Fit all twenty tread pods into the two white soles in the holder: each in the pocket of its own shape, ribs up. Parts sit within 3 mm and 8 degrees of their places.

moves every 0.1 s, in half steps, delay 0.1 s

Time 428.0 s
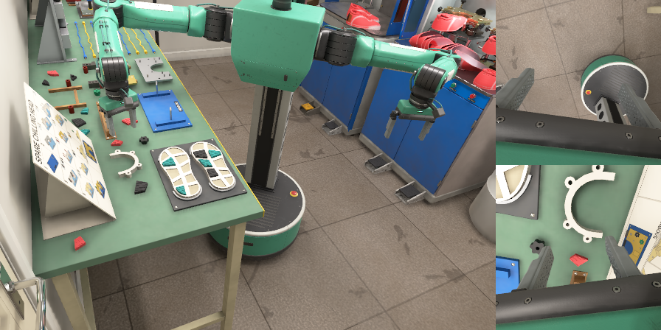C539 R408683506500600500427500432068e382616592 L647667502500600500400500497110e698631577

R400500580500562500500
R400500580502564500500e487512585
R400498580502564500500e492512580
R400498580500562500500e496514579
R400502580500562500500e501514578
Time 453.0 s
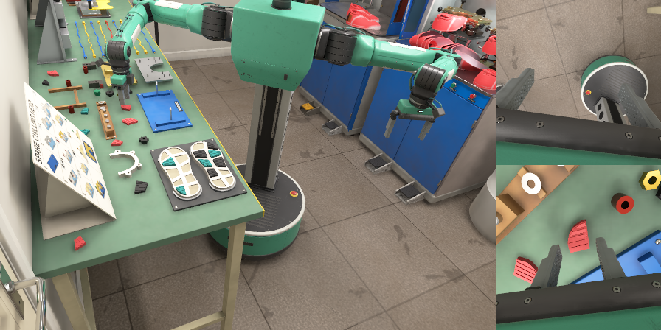C539 R389704586500600500507500600045e396637678 L647667502500600500400500497110e698630577

hold
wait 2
R502498500
hold
R502498500
hold
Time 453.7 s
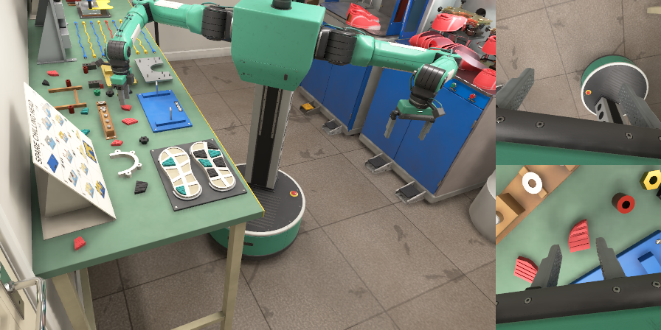C539 R389703586500600500507500600045e396636677 L647667502500600500400500497110e698630577

hold
R500514502500504500500
R500528502500506500500
R499532504
R500526502500502500500
R502518502
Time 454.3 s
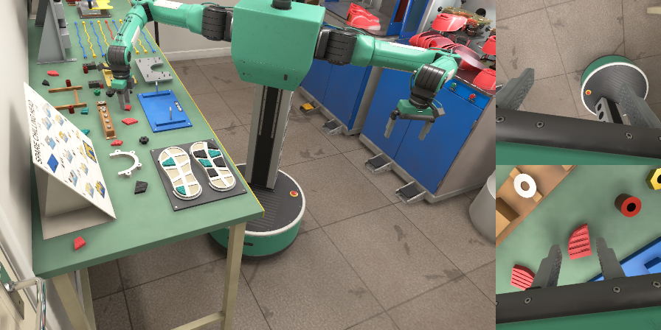C539 R389709586500600500510500600045e395636676 L647667502500600500400500497110e698630577

R500508502
R500502502
hold
R502500502500500500473
hold
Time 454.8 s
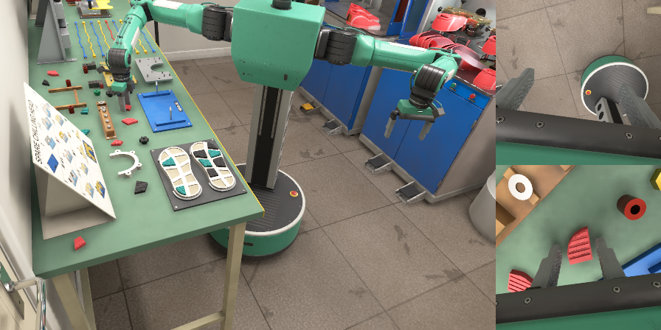C539 R389711586500600501510499599045e395635675 L647667502500600500400500497110e698630577

hold
hold
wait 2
R500490502e503506505
R502476500e505512505
R507450493500496500500
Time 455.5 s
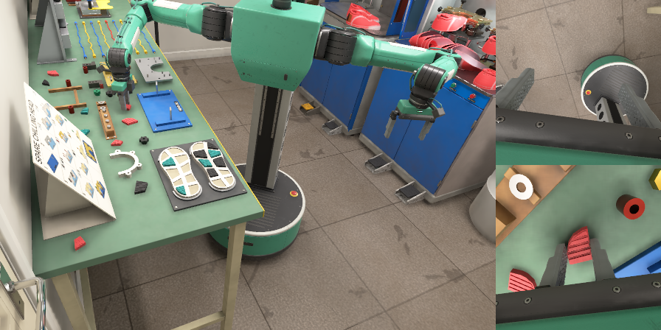C539 R389710586500600501510499599030e395636676 L647667502500600500400500497110e698630577

R516422481500490500500
R534404454500478500500
R553400429500466500500
R568416407500456500500
R576438397500452498500
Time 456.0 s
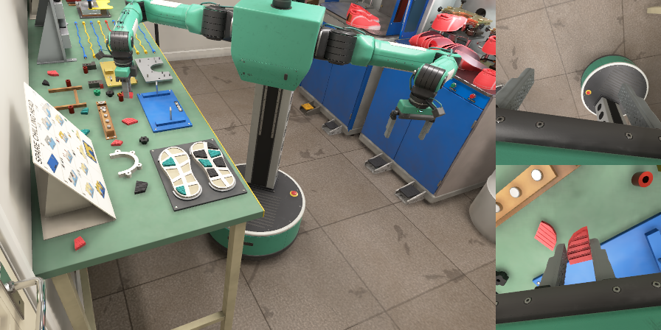C539 R398688574499600500491500600030e390634668 L647667502500600500400500497110e698630577

R579464393500450498500
R578486395500448500500
R578496395498448500500
R578498395498450500500e489454351
R578498395498450500500
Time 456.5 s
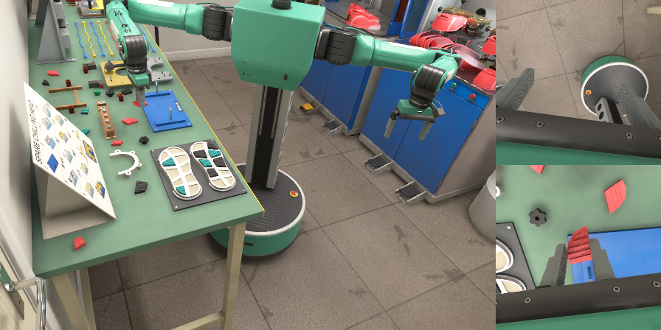C539 R418682545500600501446499584030e378623632 L647667502500600500400500497110e698630577

R576496395498450500500
R578500395498450498500
R576500395498450498500e533474364
R576498395498450500500
R576498395498450500500
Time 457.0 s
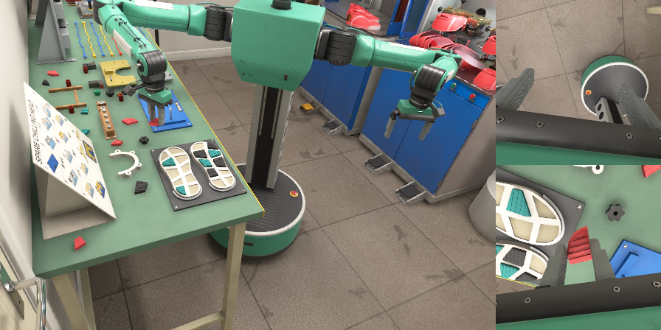C539 R438682516500600501414499551030e382614593 L647667502500600500400500497110e698631577

R576498395498450500500
R574498395498448500500e568498383
R574502395498448500500e575496391
R574510395498450500500
R574534396498450500500
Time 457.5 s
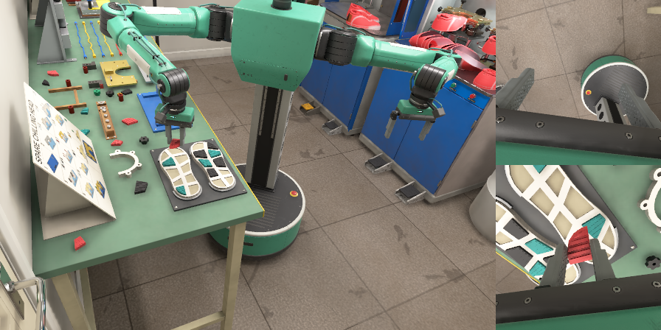C539 R459682487499600501400499506030e399612561 L647667502500600500400500497110e698631577

R569560400498452500500
R555578417496462499500
R538580440496472499500e564548447
R516558469496484499500
R502532488498494500500
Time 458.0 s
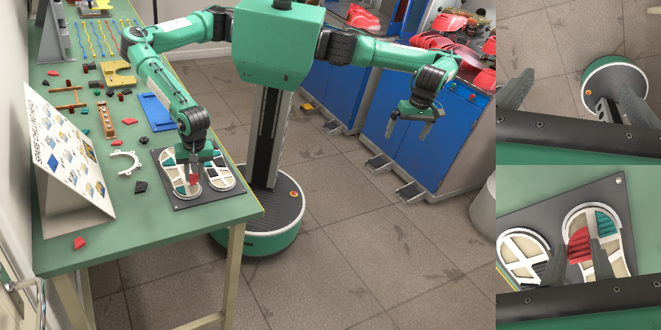C539 R475699466500600501404500471030e420622539 L647667502500600500400500497110e698631577

R496512499
hold
hold
hold
hold
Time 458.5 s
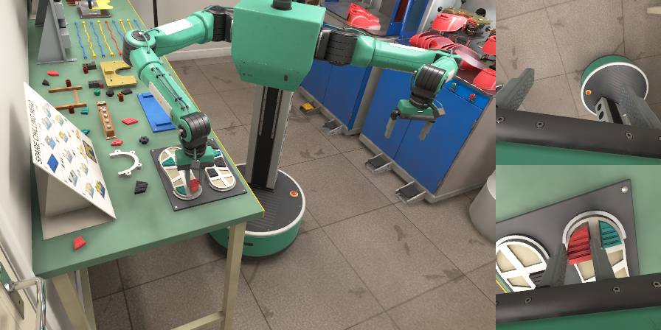C539 R475702465500600501405500470030e421625538 L647667502500600500400500497110e698631577

R495500503
hold
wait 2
R498504502500498500500
R498510502502498500500
R498514502
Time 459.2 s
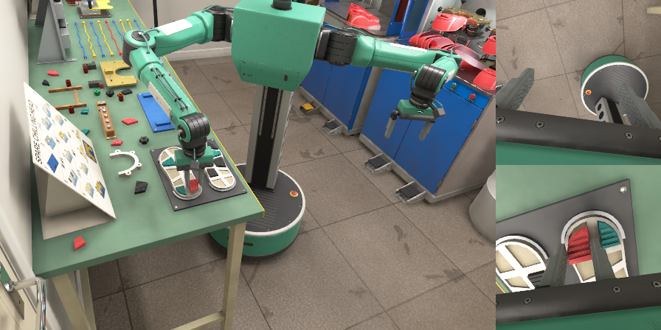C539 R474703465500600501405500469030e421625538 L647667502500600500400500497110e698631577

R498512502
R498510502
R500510502
R499506504
hold
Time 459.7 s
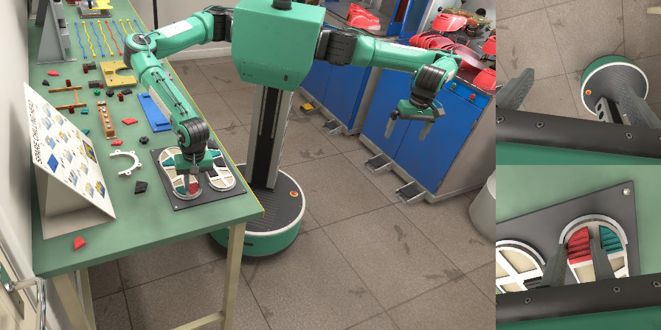C539 R474706465500600502405500469030e422627537 L647667502500600500400500497110e698631577

hold
R498500502500500500510
R498500502500500500505
hold
hold
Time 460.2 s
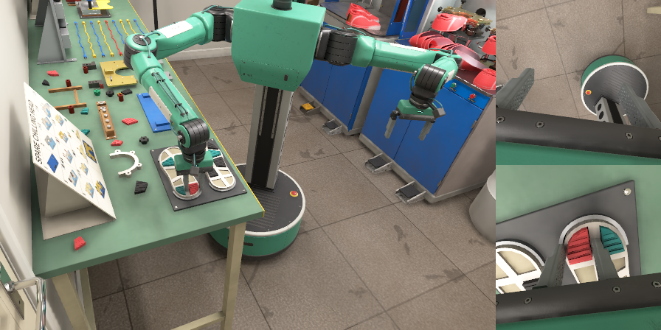C539 R474707465499600502405500469035e422627537 L647667502500600500400500497110e698631577

hold
R499490504
R497478504
R493450507500504500500e495472503
R485424515500512500500e483456513
R462408535500528500500e459448533
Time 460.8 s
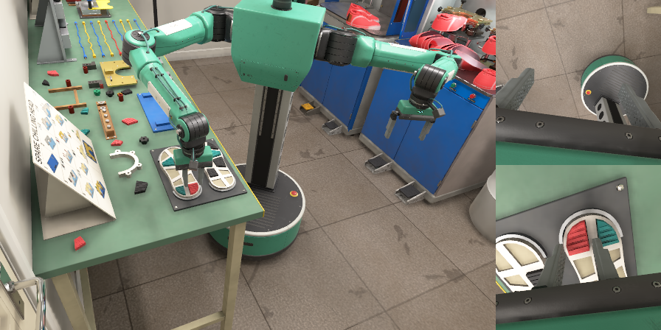C539 R473700465499600502404500471035e421624538 L647667502500600500400500497110e698631577

R436412556500546500505e436450554
R414436573500560500500e420462576
R402462582500570500500e418474585
R397484585500574500500
R399494588502574500500
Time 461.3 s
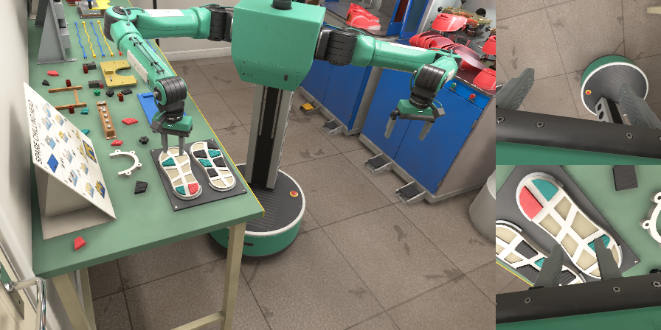C539 R454683482500600501402499521040e404613555 L647667502500600500400500497110e698631577

R399500588502574500500
R399500588502574500500e441500602
R397500587500574500500
R399500588500574500500
R399500588502574500500
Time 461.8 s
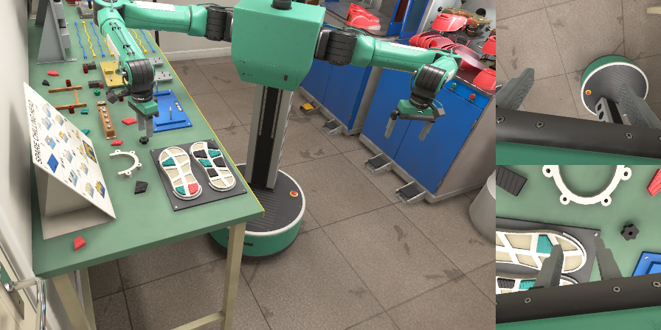C539 R427683505500600500438500578040e386613583 L647667502500600500400500497110e698631577

R399498586502574500500
R400500584500572502500e478512610
R401500586500572502500
R401498586500574500500
R401500586502574500500
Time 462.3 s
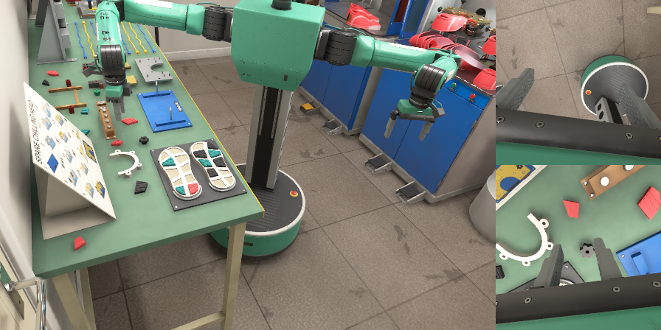C539 R401683528500600500501500600040e378618615 L647667502500600500400500497110e698631577

R401500586502572500500
R401500586500572500500
R401498586500574500500
R401498586502574500500
R402498584502572502500
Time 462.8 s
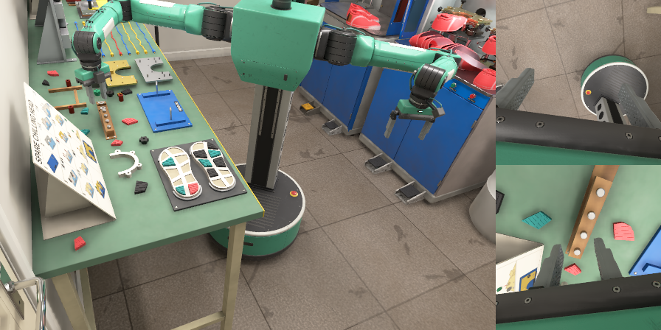C539 R374683551501600500565499576040e380626641 L647667502500600500400500497110e698631577

R406502583502570502500
R418504573500562502500
R433512560500550500500e514516533
R458536536500530500500e505512513
R480562516500514502500e502506502
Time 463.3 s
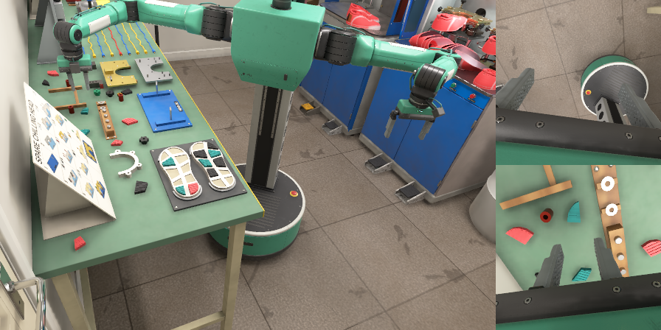C539 R352685570501600500595499530040e384631656 L647667502500600500400500497110e698631577

R495580505
R500578502
R502556502
R502528502500500500500
R502510502
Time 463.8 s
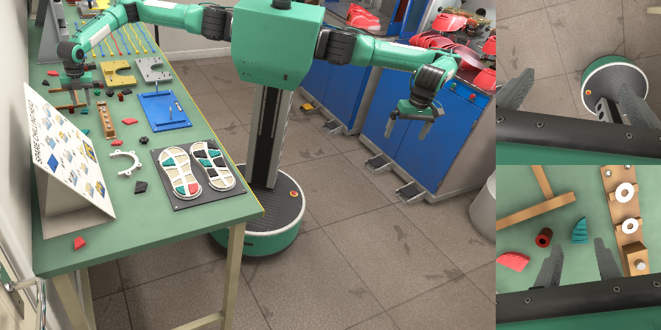C539 R351703571500600501596500527040e384631656 L647667502500600500400500497110e698630577

hold
hold
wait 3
R504496501
hold
R504498501
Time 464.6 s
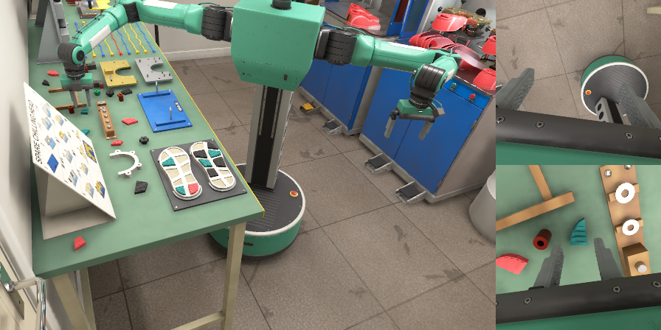C539 R351704571500600501596500527040e384631655 L647667502500600500400500497110e698630577

R502498500
hold
R500500502
R500512502500502500500
R500526500500504500500
R502530500
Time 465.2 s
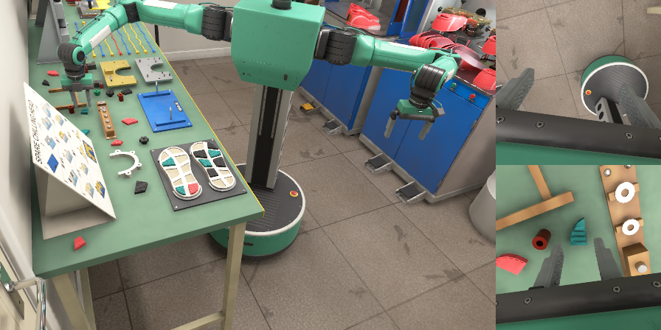C539 R352705571500600500597500526040e384631655 L647667502500600500400500497110e698630577

R502526500
R502516502
R502508502
hold
hold
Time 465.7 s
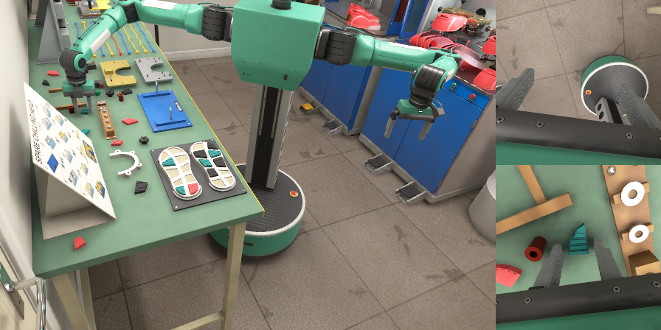C539 R352711570500600501597499525040e383630653 L647667502500600500400500497110e698630577

R500500502500500500473
hold
hold
hold
hold
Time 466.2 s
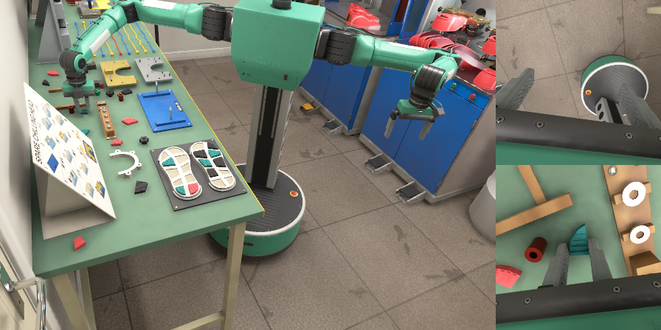C539 R352711570500600501597499525026e383630653 L647667502500600500400500497110e698630577

hold
R502490500
R502478500
R502452502
R502428502
R504410501e506512511
R509402498500496500500
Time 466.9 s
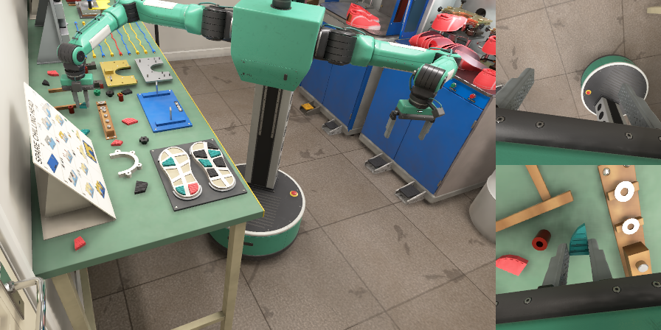C539 R352702570500600500597500525026e384630656 L647667502500600500400500497110e698630577

R525412487500484500500
R548432473500468500500
R576458456500452500500
R597480444500440500500
R606494440500432500500
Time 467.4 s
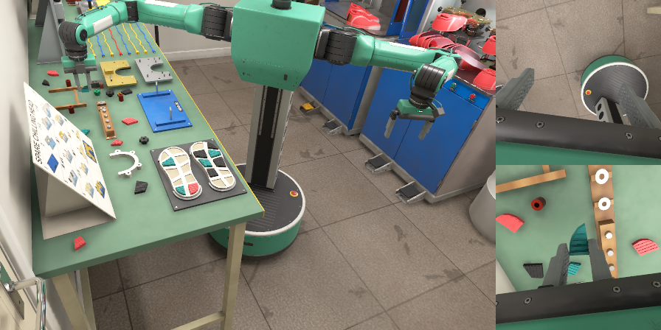C539 R361683565500600500589500545026e384631655 L647667502500600500400500497110e698630577

R608498438500428498500
R610498438500428498500
R611498437500430498500
R611498437498430500500
R610498438498430500500e491470411
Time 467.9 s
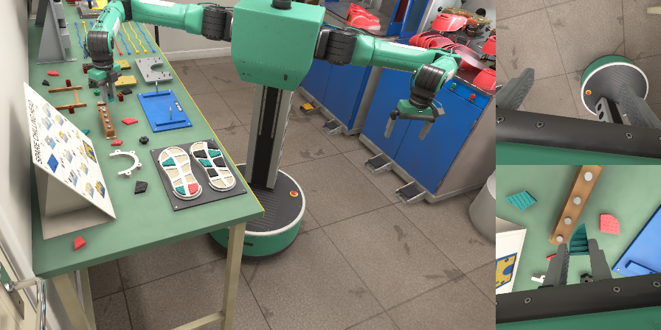C539 R390682547499600501543500590026e380625639 L647667502500600500400500497110e698630577

R610498438500430498500e495462401
R608498438500430498500
R609498436500430500500
R611498437498428500500
R610498438498428498500
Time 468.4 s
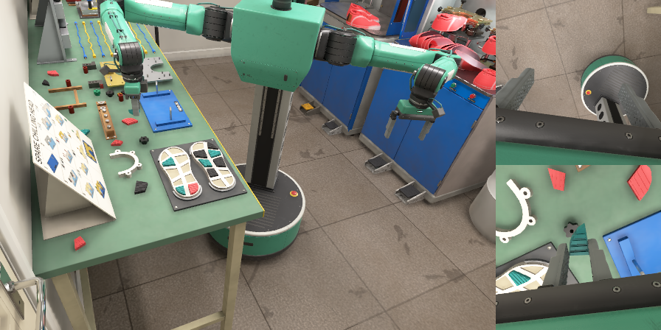C539 R419682530499600501479499598026e379617612 L647667502500600500400500497110e698631577

R608498440498430498500e532476382
R608498438500430500500
R608498438500430500500
R610500438498430498500
R608498438498430498500e563492390
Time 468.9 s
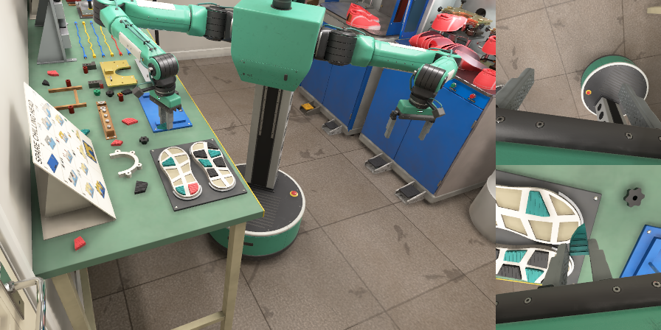C539 R448682512499600501423498564026e387611580 L647667502500600500400500497110e698631577

R608498440498430500500e570490394
R608498440498430500500e578498397
R608504440498430500500e580506406
R606514440498430498500e588514409
R604538441500430498500e590528416
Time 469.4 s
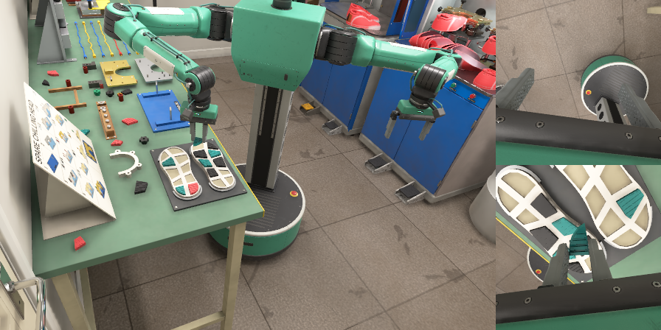C539 R477682495499600501400499503026e406610552 L647667502500600500400500497110e698630577

R599562444498434500500e591546422
R578576455498446500500e580554438
R556574466498462500500e562550457
R528556483498480500500e537534477
R507530495498492500500
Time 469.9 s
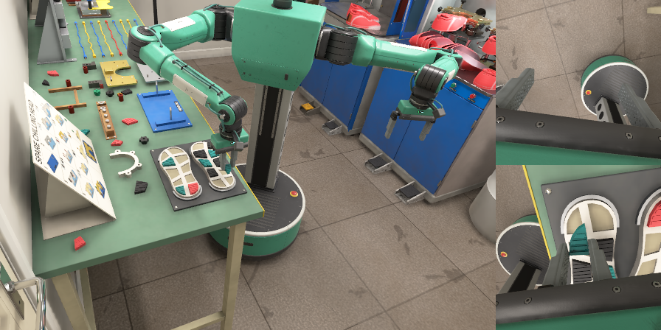C539 R501698481499600501413500451026e428621534 L647667502500600500400500497110e698630577

L497496504
R498500502
R498500502
hold
hold
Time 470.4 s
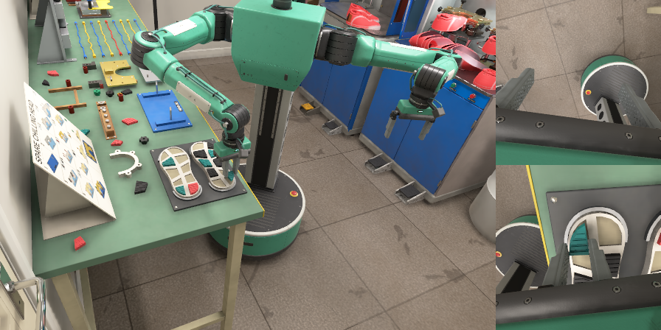C539 R502702480500600500415500448026e430623533 L647667502500600500400500497110e698630577

hold
R495498503
R495498505
hold
hold
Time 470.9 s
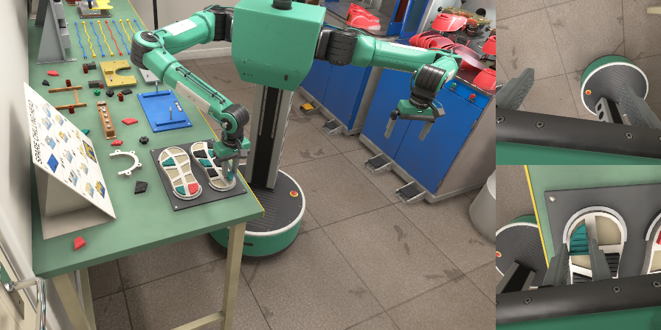C539 R502702480500600500415500448026e429623533 L647667502500600500400500497110e698630577

hold
R500504502
R500512502500502500500
R498514502
R498512502
R499510504
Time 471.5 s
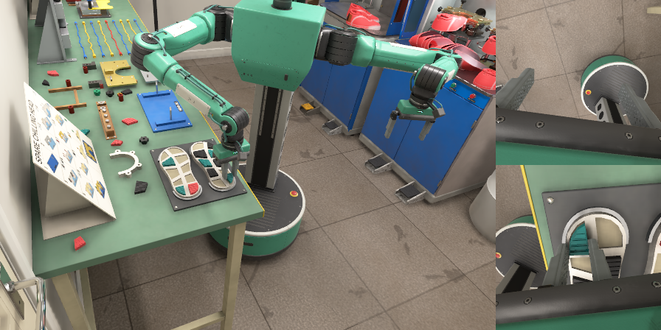C539 R502705480499600501414500449026e429624533 L647667502500600500400500497110e698630577

R499510504
hold
hold
R498500502
hold
R498500502500500500510
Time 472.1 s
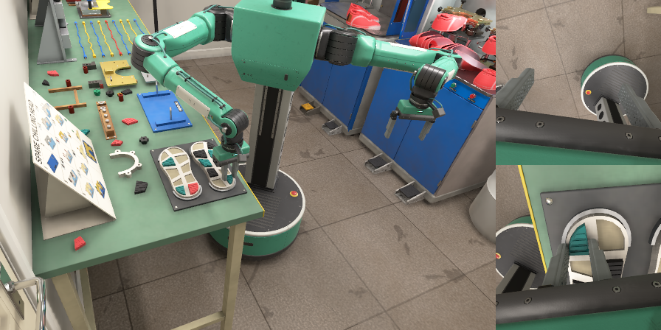C539 R502706480500600501414500449026e429626533 L647667502500600500400500497110e698630577

R500500502500500500508
hold
hold
hold
R498490502
R497480504
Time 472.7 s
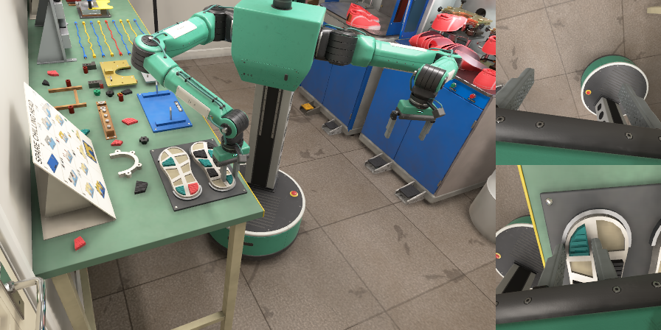C539 R502707480499600501414500449034e430626533 L647667502500600500400500497110e698630577

R492454509500498500500
R481428515500494500500e479456514
R457412532500486500500
R433412550500478500508
R413432566500472500500
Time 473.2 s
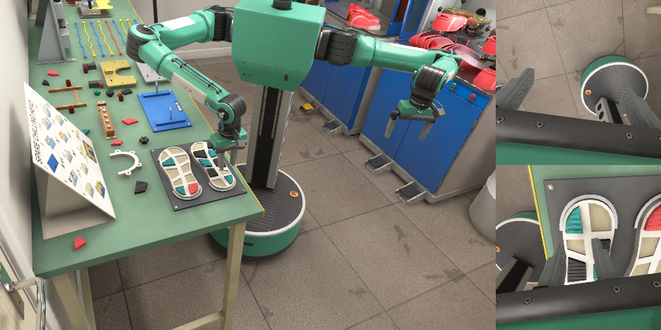C539 R497693484499600501417500444034e424617537 L647667502500600500400500497110e698631577

R403458574500468500500e411480576
R400482580502466500500e412492584
R400494582502466500500e414500593
R402500584502466500500e419506600
R403500587502464500500e426508605
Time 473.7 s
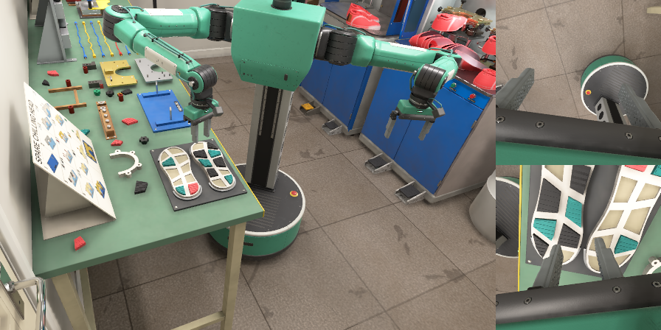C539 R473683503499600500436500423042e400612559 L647667502500600500400500497110e698631577

R403502589502464500500e430510614
R405502589500466500500e439512620
R406500591500466500500e448514628
R410500592502464500500
R412500594502464500500
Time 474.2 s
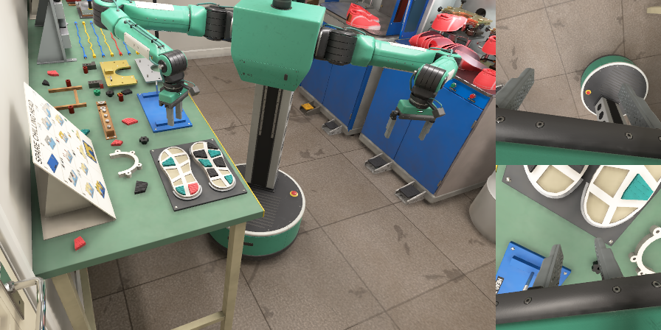C539 R448683526500600500464500407042e383615591 L647667502500600500400500497110e698631577

R412500594502466500500
R413500597500466500500
R417500598500466500500
R419500600502466502500
R421500600502466502500
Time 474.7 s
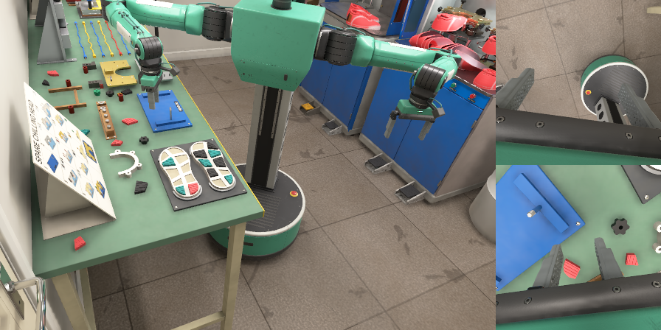C539 R426683551500600500496500400042e378623631 L647667502500600500400500497110e698631577

R422500603500464500500
R424500603500464500500e554542639
R426500605500466500500e564544627
R428502606500466500500e572542618
R429506608502466502500e578532611
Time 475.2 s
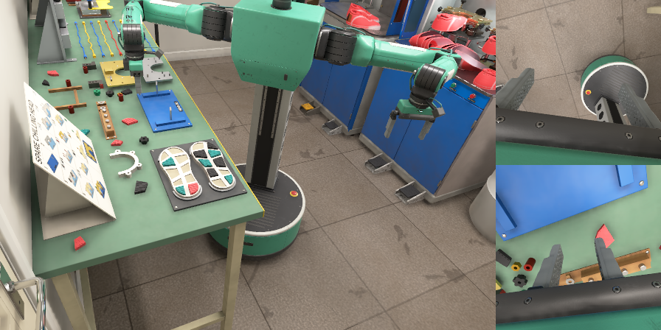C539 R406683578500600500528500404042e391634670 L647667502500600500400500497110e698631577

R432516607502466502500e580526600
R434540607500466500500e584518590
R436564607500466500500e584514580
R445576599502470502500e573506564
R457576583502476502500e556504544
